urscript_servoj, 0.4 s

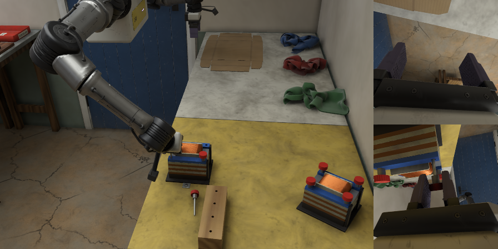R joints 43 95 -85 93 143 -62 -122, 287 -539 128, 2 68 -74, -100 3 0, 23. L joints -19 62 7 144 63 -103 44, 262 364 179, 0 0 -100, 0 -100 0, 94. Torso joints 406. Base. Camera 488 -1437 793, -13 83 -54, 99 13 -4
servoj([0.7558, 1.6640, -1.4760, 1.6172, 2.4932, -1.0810, -2.1207]) # right
rq_move(193) # right
servoj([-0.3313, 1.0808, 0.1269, 2.5088, 1.1046, -1.8038, 0.7691]) # left
rq_move(0) # left
set_torso([0.406])
set_base([0.000, 0.000, 0.0000])

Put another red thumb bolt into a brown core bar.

servoj([0.7455, 1.6450, -1.4871, 1.5984, 2.5000, -1.0677, -2.1395]) # right
rq_move(254) # right
set_base([0.000, 0.000, 0.0001])
